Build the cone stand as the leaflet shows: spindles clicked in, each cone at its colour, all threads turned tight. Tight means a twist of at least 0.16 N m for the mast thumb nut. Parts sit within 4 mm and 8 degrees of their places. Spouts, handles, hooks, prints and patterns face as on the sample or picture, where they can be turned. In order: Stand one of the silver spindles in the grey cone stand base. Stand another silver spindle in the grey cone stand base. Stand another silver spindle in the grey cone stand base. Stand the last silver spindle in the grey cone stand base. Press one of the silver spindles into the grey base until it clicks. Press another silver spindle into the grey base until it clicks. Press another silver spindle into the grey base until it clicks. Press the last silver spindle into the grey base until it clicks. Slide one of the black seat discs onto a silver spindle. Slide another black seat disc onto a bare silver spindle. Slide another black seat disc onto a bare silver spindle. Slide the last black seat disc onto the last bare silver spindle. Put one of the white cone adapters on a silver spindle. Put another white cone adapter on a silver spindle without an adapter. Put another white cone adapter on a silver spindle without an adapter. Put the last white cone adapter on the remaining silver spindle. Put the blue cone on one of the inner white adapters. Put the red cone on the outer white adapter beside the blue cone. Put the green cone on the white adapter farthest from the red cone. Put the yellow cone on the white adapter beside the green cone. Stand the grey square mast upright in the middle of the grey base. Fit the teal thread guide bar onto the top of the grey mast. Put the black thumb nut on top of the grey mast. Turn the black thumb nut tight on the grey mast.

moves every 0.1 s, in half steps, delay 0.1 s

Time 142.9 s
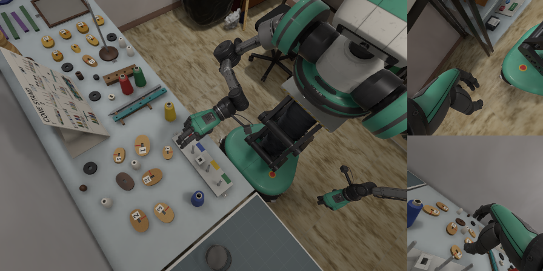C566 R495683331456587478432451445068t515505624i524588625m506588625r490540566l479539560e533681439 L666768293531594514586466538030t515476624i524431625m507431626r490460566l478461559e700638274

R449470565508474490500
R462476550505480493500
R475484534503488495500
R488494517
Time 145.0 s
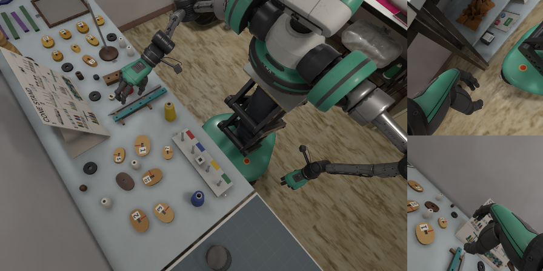C566 R436678370465590475441458431067t515505624i524588625m506588625r490540566l479539560e480668481 L618768319531594514586466538030t515476624i524431625m507431626r490460566l478461559e648638301

B529434499
B528436500
B526439500
B524444500
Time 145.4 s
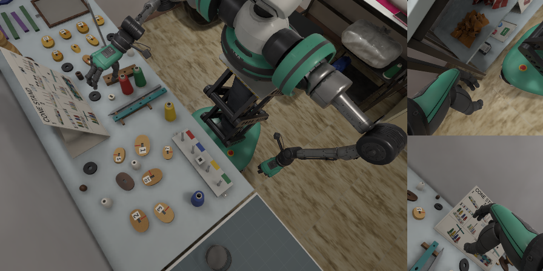C566 R410678384465591475441459431067t515505624i524588625m506588625r490540566l479539560e455668495 L592768332531594514586466538030t515476624i524431625m507431626r490460566l478461559e623638315

R502498500 B521451499
B518458499
B515466500
B512474500
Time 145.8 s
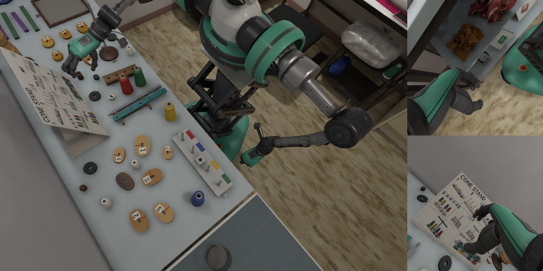C566 R392678394465591475440459431067t515505624i524588625m506588625r490540566l479539560e438668504 L573768342532594514586466538030t515476624i524431625m507431626r490460566l478461559e606638324

B508482500
hold
hold
hold
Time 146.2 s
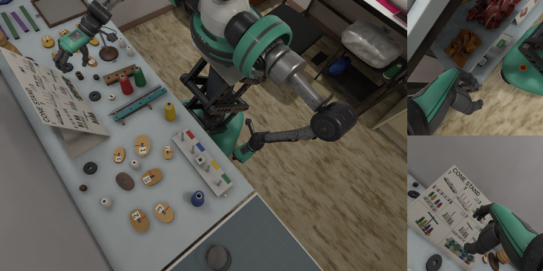C566 R385678398466591475440459431067t515505624i524588625m506588625r490540566l479539560e433668506 L567768345532594513586465538030t515476624i524431625m507431626r490460566l478461559e601638326

hold
hold
hold
hold
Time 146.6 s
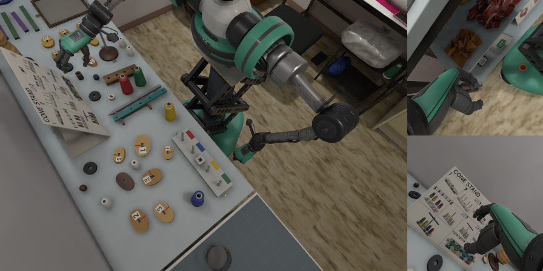C566 R386678397465591476440459431067t515505624i524588625m506588625r490540566l479539560e434668506 L568768345531594514586466538030t515476624i524431625m507431626r490460566l478461559e602638326

hold
hold
hold
hold
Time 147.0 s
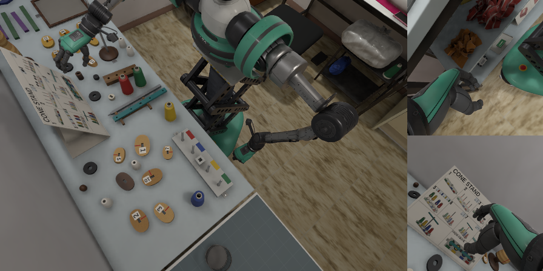C566 R386678397465590475440458431067t515505624i524588625m506588625r490540566l479539560e433668506 L568768345531594514586466538030t515476624i524431625m507431626r490460566l478461559e601638326

R482508519503498495500
R462518540506496490500
R442518560509492486500
R433514573512490479500
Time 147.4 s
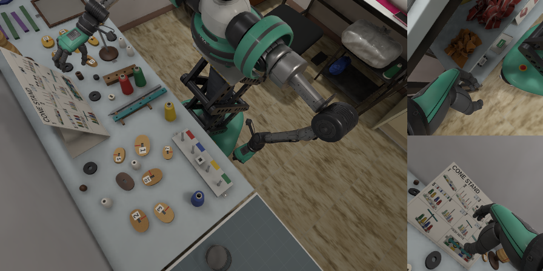C566 R382680402470593478440463429067t515505624i524588625m506588625r490540566l479539560e434663511 L567768345531594514586466538030t515476624i524431625m507431626r490460566l478461559e601638326

R425510583515490474500
R423510585514490472500
R427520584514490472500
R430532582513488476500
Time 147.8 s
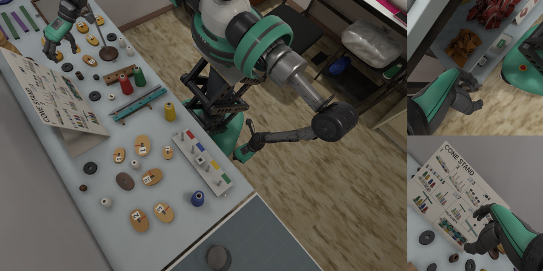C566 R367683419488598485440481422067t515505624i524588625m506588625r490540566l479539560e433656513 L567768345531594514586466538030t515476624i524431625m507431626r490460566l478461559e601638326

R433548575511488483500
R434562569508488490500
R437576557507490496500
R443584546507490503500
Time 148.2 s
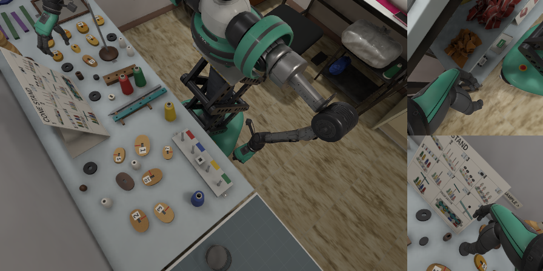C566 R353693434500600492445493417067t515505624i524588625m506588625r490540566l479539560e431660508 L567768345531594514586466538030t515476624i524431625m507431626r490460566l478461559e601638326

R448592534505492505500
R452592525505492505500
R462584515507492503500
R473570508506494501500
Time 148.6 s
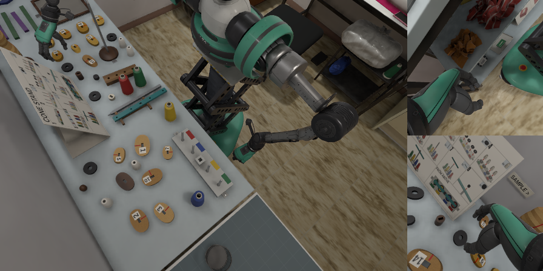C566 R343712441498600495451495413067t515505624i524588625m506588625r490540566l479539560e428666499 L567768345531594514586466538030t515476624i524431625m507431626r490460566l478461559e601638326

R484550504504496499500
R492532502504498499500
R498518500
R500508500
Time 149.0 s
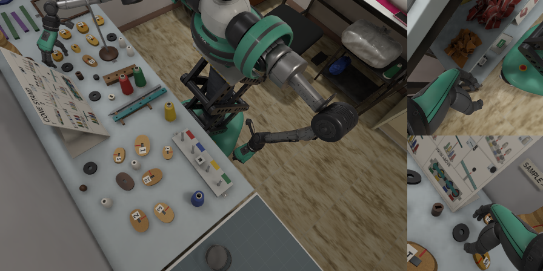C566 R340721441500600498453498412067t515505624i524588625m506588625r490540566l479539560e427668493 L567768345531594514586466538030t515476624i524431625m507431626r490460566l478461559e601638326

hold
R500500500
hold
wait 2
R512516497500498500500
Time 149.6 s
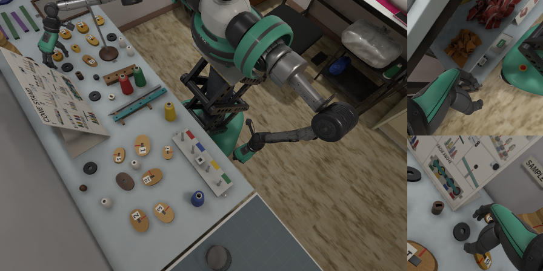C566 R340722442499600499453498412067t515505624i524588625m506588625r490540566l479539560e427668493 L567768345531594514586466538030t515476624i524431625m507431626r490460566l478461559e601638326

R520532497
R520538497
R510532500
R504528499
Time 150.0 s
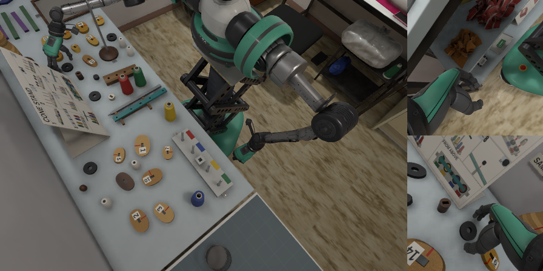C566 R343728441499600499454499411067t515505624i524588625m506588625r490540566l479539560e429671495 L567768345531594514586466538030t515476624i524431625m507431626r490460566l478461559e601638326

R500522500
R500512500
hold
Rt500501500
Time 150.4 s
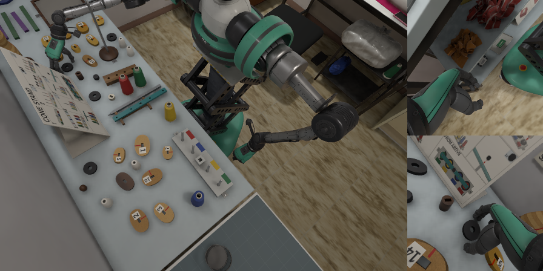C566 R343731441499600499454499411068t515505624i524588625m506588625r490540566l479539560e429671493 L568768345531594514586466538030t515476624i524431625m507431626r490460566l478461559e602638326

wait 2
R500504502t500506500i500494500m500495500
R500502502
hold
Rt500505500i500495500m500495500
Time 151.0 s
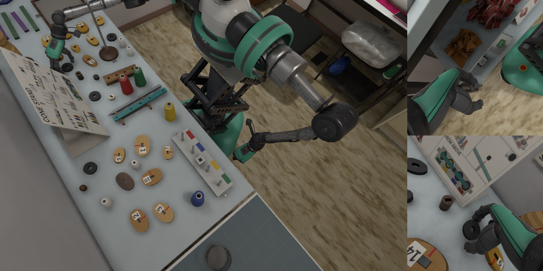C566 R343731441499600499454499411060t515508624i524582625m506584625r490540566l479539560e429671494 L568768345531594514586466538030t515476624i524431625m507431626r490460566l478461559e601638326

Rt500505500i500495500m500495500
Rt500505500i500495500m500495500
Rt500505500i500495500m500495500
Rt500505500i500495500m500495500
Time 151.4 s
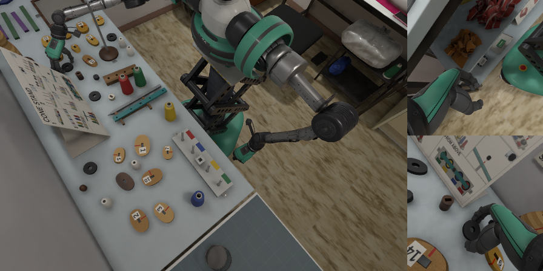C566 R343731441499600499454499411052t515510624i524577625m506578625r490540566l479539560e429671494 L568768345531594514586466538030t515476624i524431625m507431626r490460566l478461559e601638326

Rt500506500i500495500m500495500
Ri500495500m500495500
Rt500501500i500501500m500495500
Rt500504500i500499500m500499500
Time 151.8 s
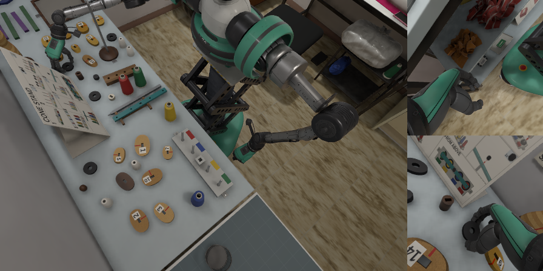C566 R343731441499600499454499411047t515511624i524573626m506573625r490540566l479539560e429671494 L568768345531594514586466538030t515476624i524431625m507431626r490460566l478461559e601638326

Rt500509499i499497499m500498499r500501498l500500498
R502486500500498500500t501515499i499494499m500496499r500500497
R503460497498496500500t501516499i499494499l501500497
R506428492498492500500i499492499m500493498r500500497
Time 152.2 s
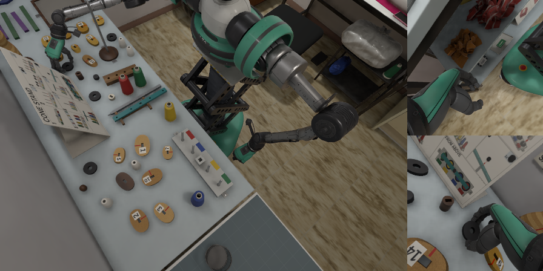C566 R344728441499600498455498411045t515513624i524574625m506574625r490540564l479540558e429670495 L567768345531594514586466538030t515476624i524431625m507431626r490460566l478461559e601638326

R515404486498486500500r500500497l501501498
R524392480498482498500l500500498e491464523
R531388474498480498500r500500497l500500498
R536392469496480499500
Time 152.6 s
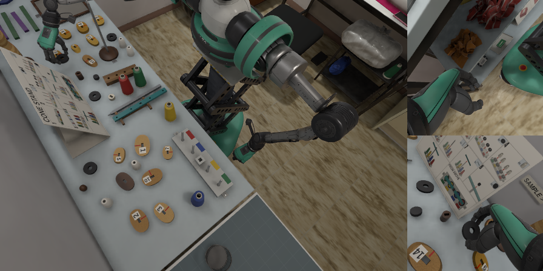C566 R348707437500600497465497406045t515513625i524573625m506573625r490540561l479540555e428664500 L567768345531594514586466538030t515476624i524431625m507431626r490460566l478461559e601638326

R543394465494482499500r500501497l500501498
R553402461493482497500
R562410457495482497500
R571422451493480497500r500501498l500501498
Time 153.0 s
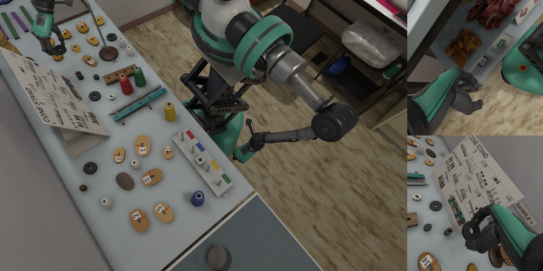C566 R358687429501600493477494403045t515513625i524573625m506573625r490541558l478541553e427660502 L567768345531594514586466538030t515476624i524431625m507431626r490460566l478461559e601638326

R582438446493480497500
R592460444493480497500
R598478443494482499500r500501499e510500516
R602496442494482499500e510504516
